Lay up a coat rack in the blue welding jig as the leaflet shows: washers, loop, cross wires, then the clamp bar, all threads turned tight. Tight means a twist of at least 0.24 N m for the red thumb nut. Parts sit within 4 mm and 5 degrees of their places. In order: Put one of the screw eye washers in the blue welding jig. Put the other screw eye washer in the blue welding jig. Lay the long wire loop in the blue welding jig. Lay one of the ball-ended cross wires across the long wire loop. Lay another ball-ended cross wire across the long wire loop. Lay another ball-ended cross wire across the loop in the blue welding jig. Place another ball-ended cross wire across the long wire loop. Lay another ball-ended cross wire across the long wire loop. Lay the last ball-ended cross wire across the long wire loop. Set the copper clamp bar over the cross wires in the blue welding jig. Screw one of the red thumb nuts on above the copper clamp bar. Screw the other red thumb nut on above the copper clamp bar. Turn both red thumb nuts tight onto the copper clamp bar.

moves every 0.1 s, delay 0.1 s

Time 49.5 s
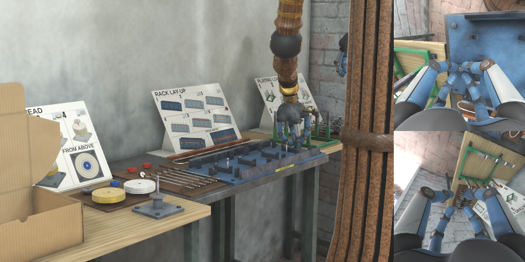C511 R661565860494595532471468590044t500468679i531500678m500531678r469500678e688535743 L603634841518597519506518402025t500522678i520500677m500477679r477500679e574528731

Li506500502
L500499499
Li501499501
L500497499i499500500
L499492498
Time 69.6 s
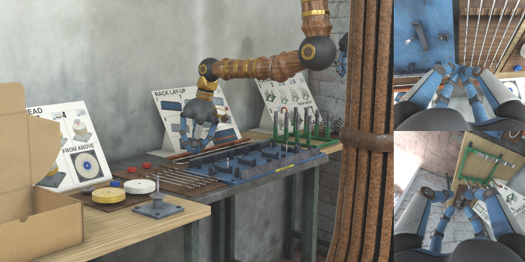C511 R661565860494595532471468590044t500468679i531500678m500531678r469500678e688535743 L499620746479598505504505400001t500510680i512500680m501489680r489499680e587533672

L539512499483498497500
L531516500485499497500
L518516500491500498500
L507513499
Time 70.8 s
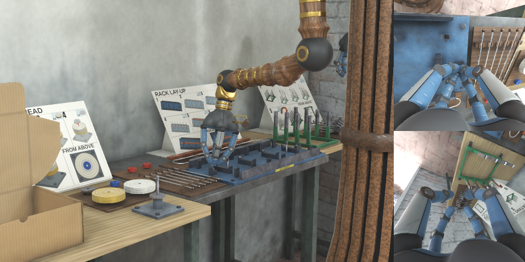C511 R661565860494595532471468590044t500468679i531500678m500531678r469500678e688535743 L515631744483597481506482402001t500510680i512500680m501489680r489499680e586534677

L501507499
L501506498
L500503499
hold
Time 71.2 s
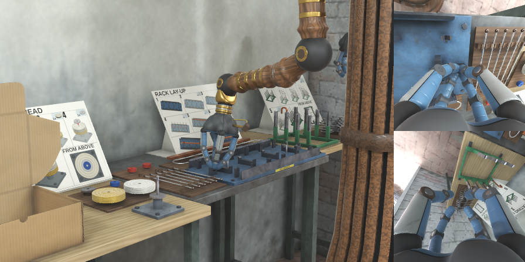C511 R661565860494595532471468590044t500468679i531500678m500531678r469500678e688535743 L515634744483597481506482402001t500510680i512500680m501489680r489499680e586534677

hold
Lt500470477i458500465m499541465r542501464
Lt500479484i468500475m499530475r531501475
L501499499t500498494i491500491m499508491r508501491
Lt500511499i508500498m499490498r490501498
Lt500513500i511499499m499487500r488501499
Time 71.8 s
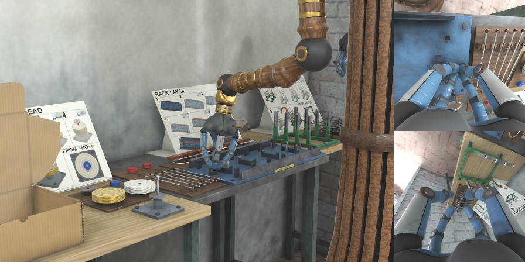C511 R661565860494595532471468590044t500468679i531500678m500531678r469500678e688535743 L515634744483597481506482402002t500511679i513501679m501489679r488499679e586534677

Lt500511502i512499501m499487502r487500501
Lt500505501i507500502m500493502r493500502
Li502500501r498500501
hold
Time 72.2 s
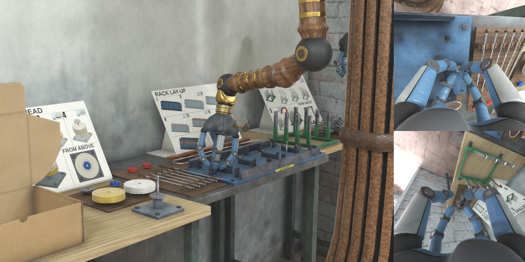C511 R661565860494595532471468590044t500468679i531500678m500531678r469500678e688535743 L515634744483597481506482402027t500523679i523500678m500477678r476500678e586534677

Lt500499500i499500500m500501500r501500500
L500499499
hold
L500498499
L500493499
L501487500
L501479500
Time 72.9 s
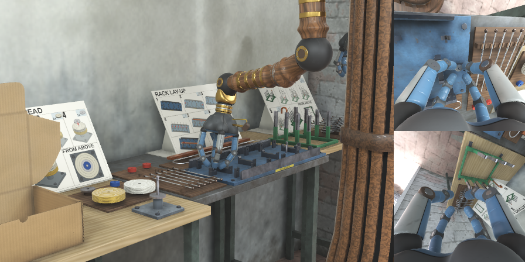C511 R661565860494595532471468590044t500468679i531500678m500531678r469500678e688535743 L515633744483597481506482402025t500522679i523500679m500477679r477500679e586534677

L501473503501500500500
L502476515507501501500
L503483528514502501500
L504489535517502500500
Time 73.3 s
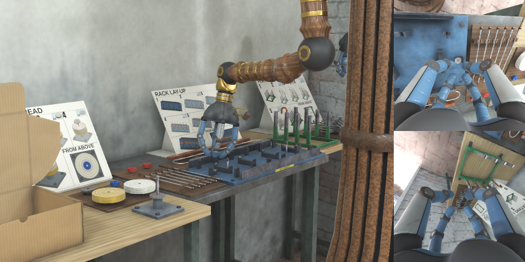C511 R661565860494595532471468590044t500468679i531500678m500531678r469500678e688535743 L516623748482597486506487401025t500522679i523500679m500477679r477500679e588533674

L504493538518501500500
L504495542518501501500
L504495546517502501500
L505495548514502500500
